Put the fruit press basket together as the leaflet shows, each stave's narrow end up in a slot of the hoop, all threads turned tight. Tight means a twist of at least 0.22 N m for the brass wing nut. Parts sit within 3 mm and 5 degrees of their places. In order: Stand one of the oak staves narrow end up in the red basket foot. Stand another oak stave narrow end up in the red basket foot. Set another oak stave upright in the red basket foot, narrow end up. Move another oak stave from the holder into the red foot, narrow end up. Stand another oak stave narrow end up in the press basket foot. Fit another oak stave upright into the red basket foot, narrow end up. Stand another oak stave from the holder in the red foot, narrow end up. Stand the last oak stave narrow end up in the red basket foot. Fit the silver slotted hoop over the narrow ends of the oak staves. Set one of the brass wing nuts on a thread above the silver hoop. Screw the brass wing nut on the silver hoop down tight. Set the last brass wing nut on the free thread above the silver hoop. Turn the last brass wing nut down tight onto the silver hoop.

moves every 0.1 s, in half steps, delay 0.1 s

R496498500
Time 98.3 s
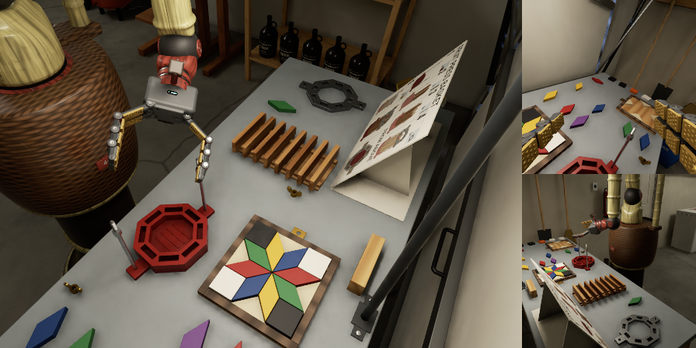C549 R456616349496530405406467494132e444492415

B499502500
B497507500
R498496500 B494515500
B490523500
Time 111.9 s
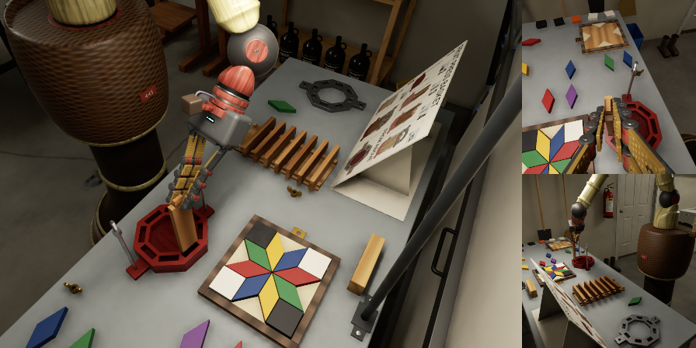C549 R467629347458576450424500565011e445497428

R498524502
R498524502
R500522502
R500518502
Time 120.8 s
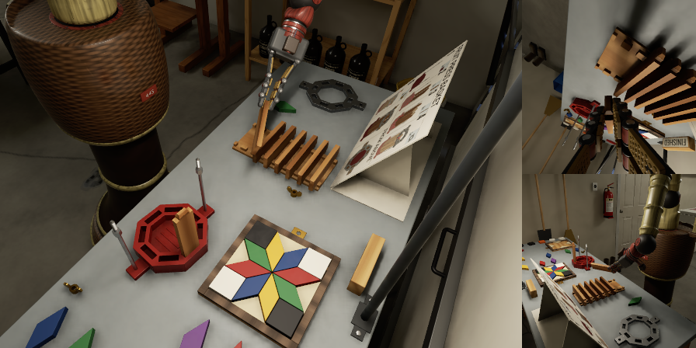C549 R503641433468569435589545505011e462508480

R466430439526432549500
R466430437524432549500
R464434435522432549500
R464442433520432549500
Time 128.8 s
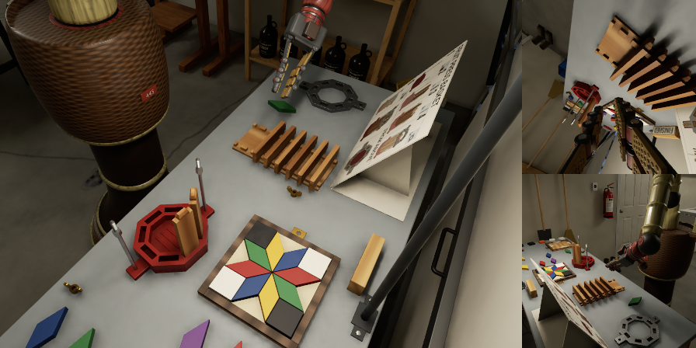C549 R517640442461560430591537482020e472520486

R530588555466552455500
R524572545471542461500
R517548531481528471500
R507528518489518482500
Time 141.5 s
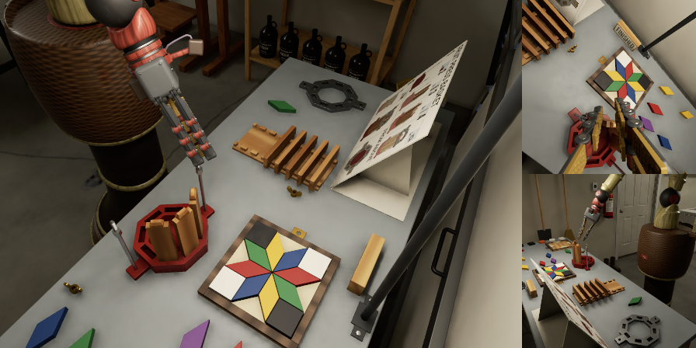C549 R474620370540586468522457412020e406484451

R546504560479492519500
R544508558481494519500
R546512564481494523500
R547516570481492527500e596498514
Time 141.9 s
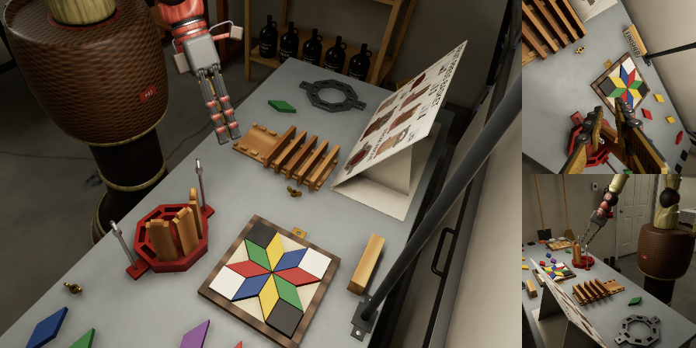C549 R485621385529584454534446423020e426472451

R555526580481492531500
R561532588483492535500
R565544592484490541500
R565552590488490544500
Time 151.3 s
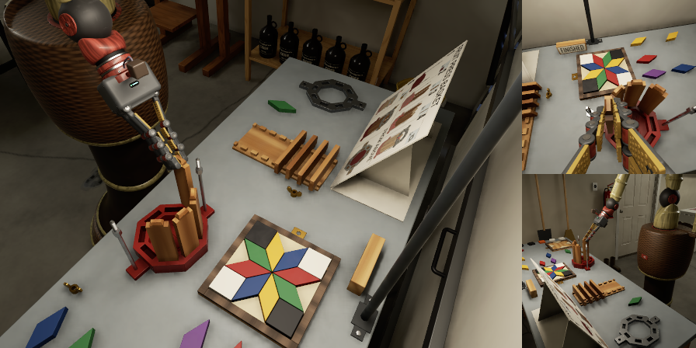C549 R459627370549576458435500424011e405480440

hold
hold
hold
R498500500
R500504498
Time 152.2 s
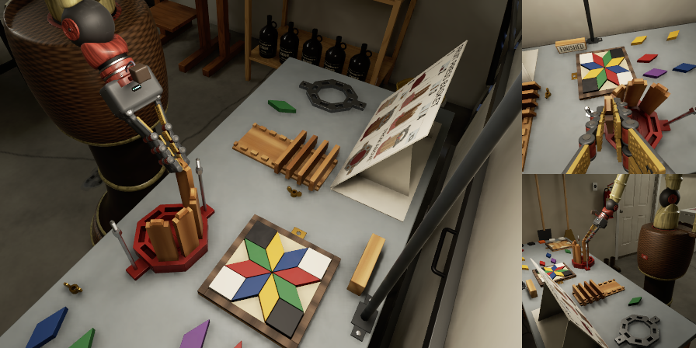C549 R460630369549576458435500424011e407483438

R500522498
R498524502
R498522502
R498518502
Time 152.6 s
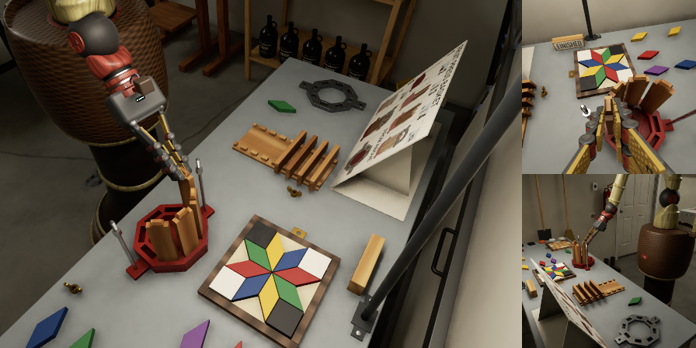C549 R460635368549576458435500424011e408487435

R498512502
R498508502
hold
hold
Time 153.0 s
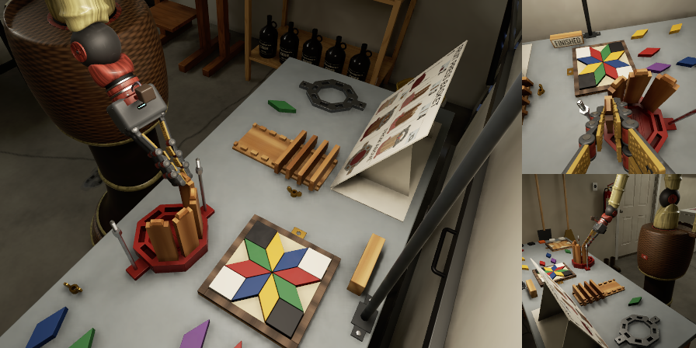C549 R460638368549576458435500424011e409489434

R500498504
hold
R500498502500500500510
R500498502500500500508
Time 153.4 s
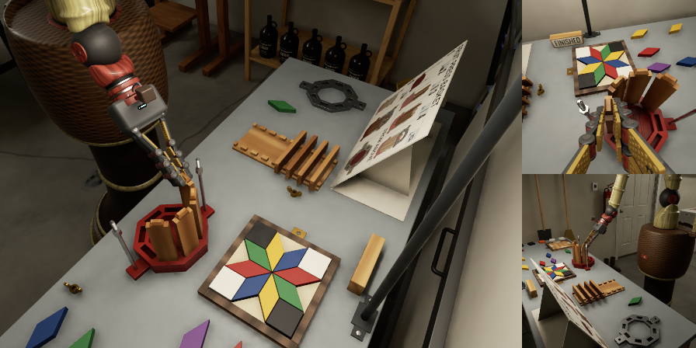C549 R460638368549576457435500424011e409489434

hold
hold
hold
R498496502
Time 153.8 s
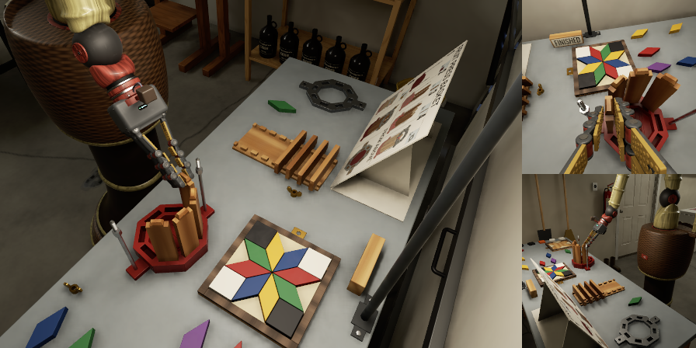C549 R460639368549576457435500424019e409489434

R498494502
R498488502
R498478502
R498462502
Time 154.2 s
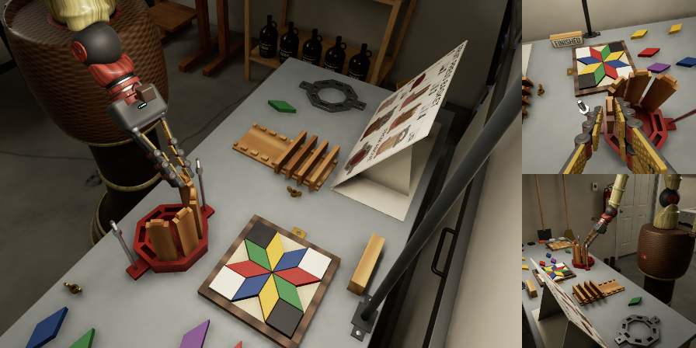C549 R460637368549576457435500424020e408488435

R502446504
R512438508502494500500
R525438517502486500500
R553440528502474500500
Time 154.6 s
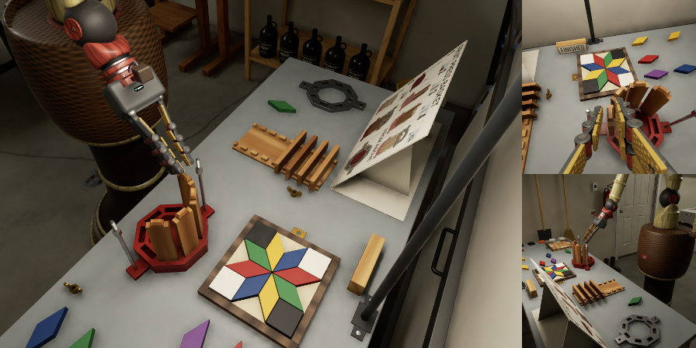C549 R462627369550577459437500423020e406482439

R579444541500464498500
R596446550500454498500
R600448554500450498500
R600448554500448500500
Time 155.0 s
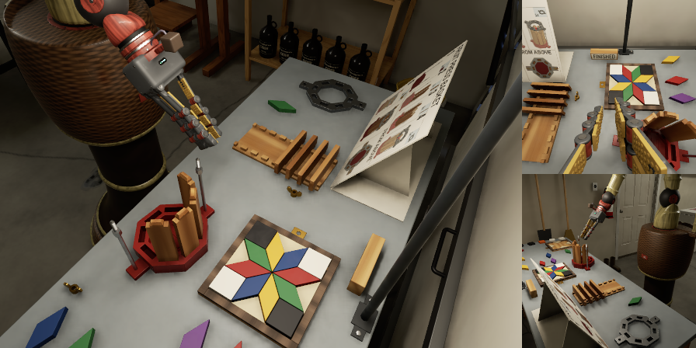C549 R481615379560576476463500407020e410472441

R598454556498448504500
R596466554498448508500
R592482553498450510500
R590504551497450514500
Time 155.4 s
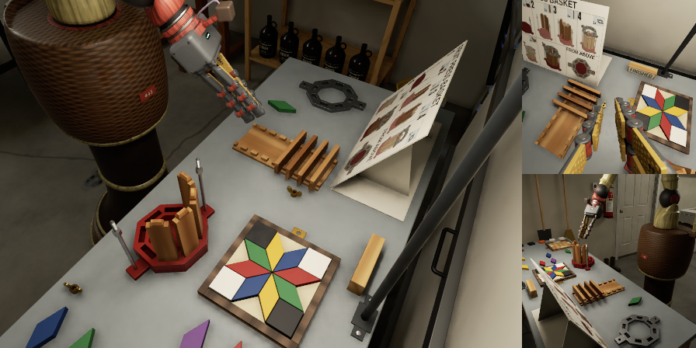C549 R500608389560580496498497400020e419469441

R586524547497450518500
R580550545497450522500
R576566543497452524500
R574578543497452524500
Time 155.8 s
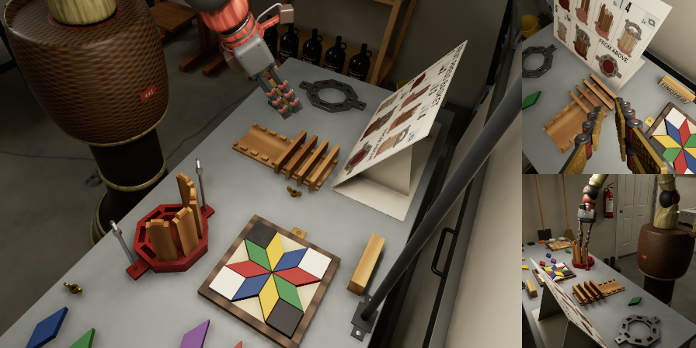C549 R518618399545588514533498406020e436476435

R572582543495452524500
R571586541487454526500
R571586541477458525500
R571584539471458525500
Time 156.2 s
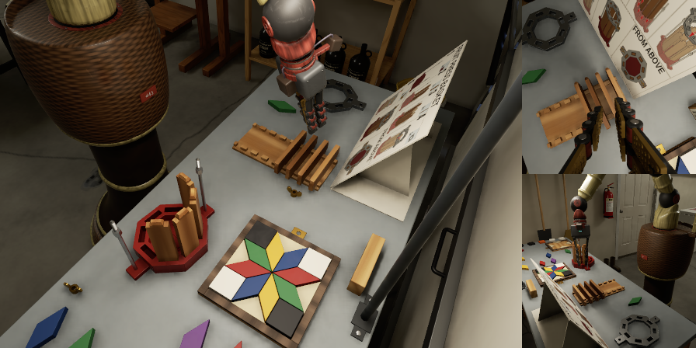C549 R533636407522596517562500422020e457492435

R569580539471460523500
R561570532475464521500
R547556524479470517500
R530536513486480511500
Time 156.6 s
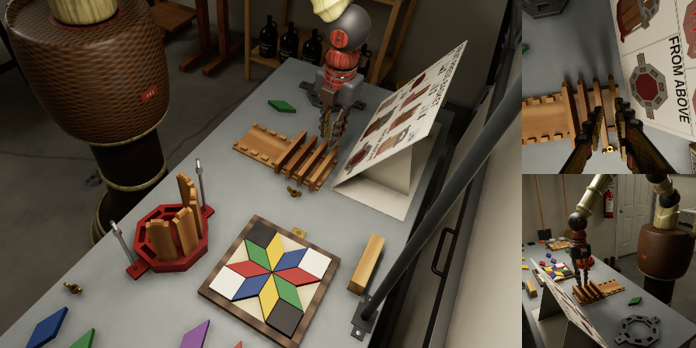C549 R547652414503600503581500441020e474508442

R516520509492488508500
R506506504
hold
hold
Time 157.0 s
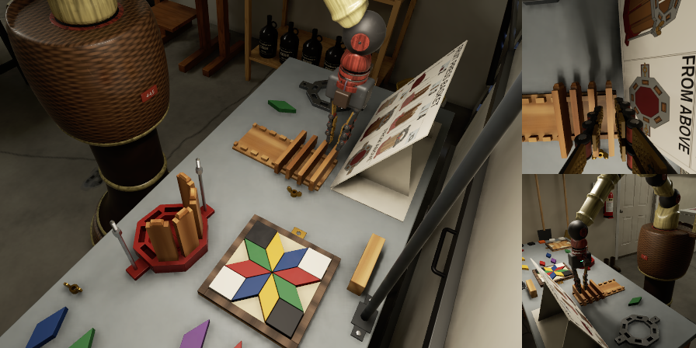C549 R549655415499600499584501445020e478512444

hold
hold
hold
R496496498
hold
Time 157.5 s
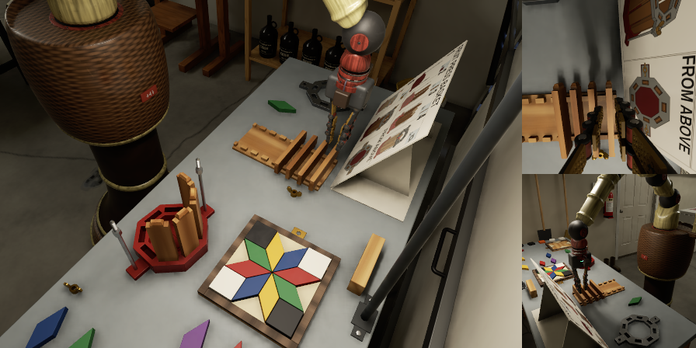C549 R549655415499600499584500445020e478512444

hold
hold
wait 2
R498502500
R498508500
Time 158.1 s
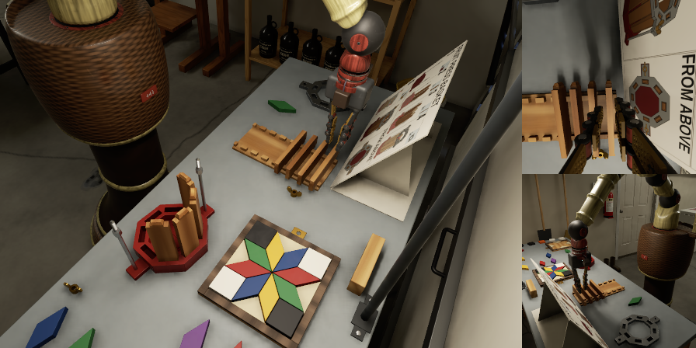C549 R549655415499600499584500445020e478513444

R498518500500498500500
R498524500
R498528500
R498528500
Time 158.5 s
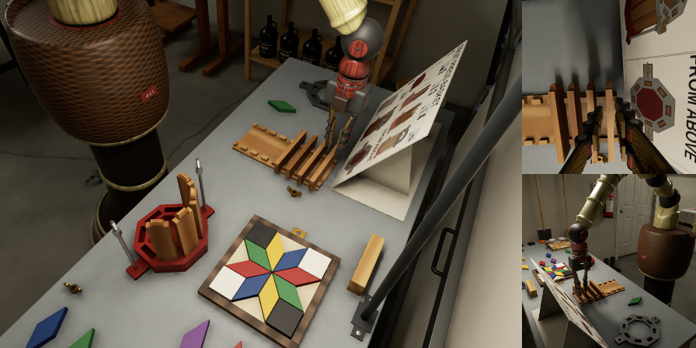C549 R549659415499600499584501446020e479515444

R498528502
R496526502
R498518500
R496510500
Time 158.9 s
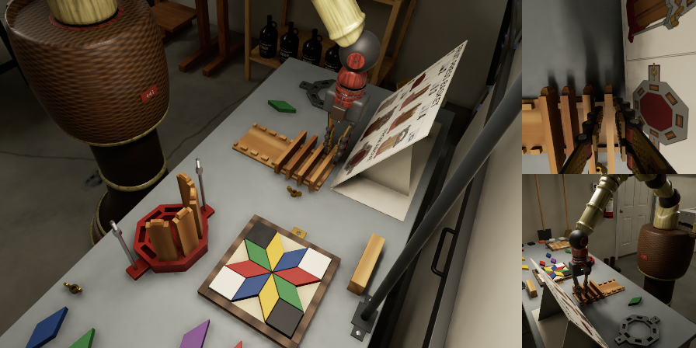C549 R549666415499600499584501446020e481521443

R498502498
hold
R498496500500500500481
hold
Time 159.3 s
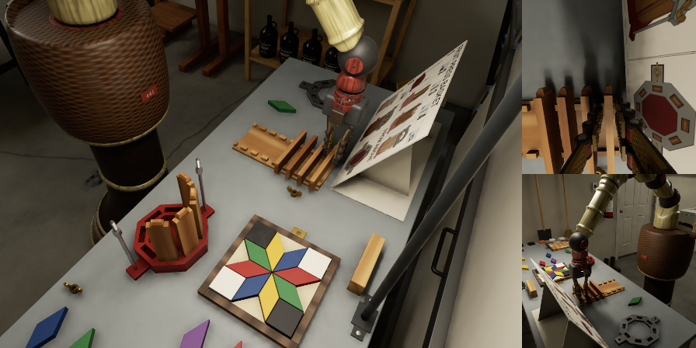C549 R549667415499600499584501446020e481521443

hold
hold
hold
hold
hold
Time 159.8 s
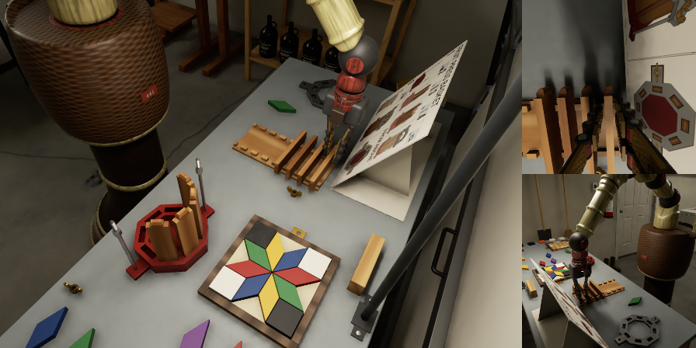C549 R549667415499600499584501446020e481521443

hold
hold
hold
hold
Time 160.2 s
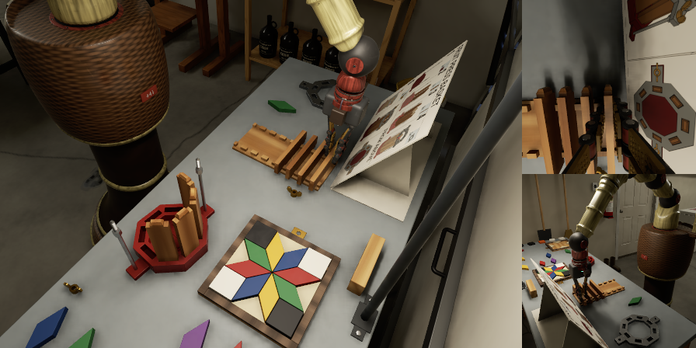C549 R549667415499600499584501446011e481521443

hold
R496488500
R496476500
R496454498
R492438496502502498500
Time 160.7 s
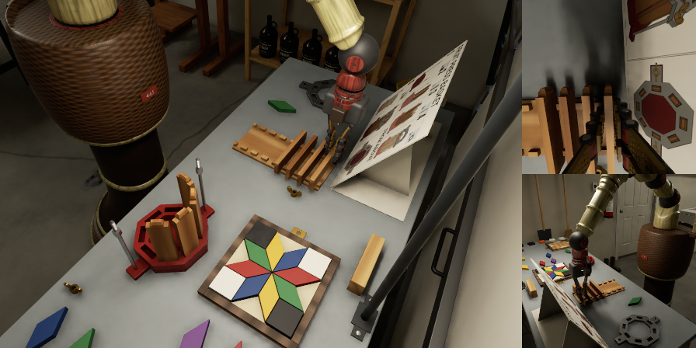C549 R549665415499600499584500446011e480518443

R478420489510508494500
R461410483518514491500
R447400472526518487500
R437396466533522485500
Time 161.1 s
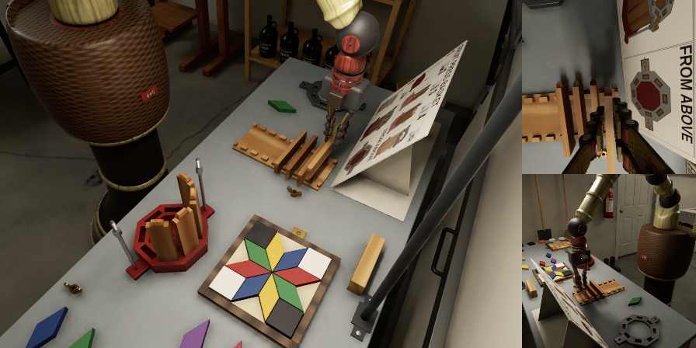C549 R544648413505600507580501440011e470503439

R435394464537524483500
R435394464539524483500
R435394464535524479500
R435394464531526473500
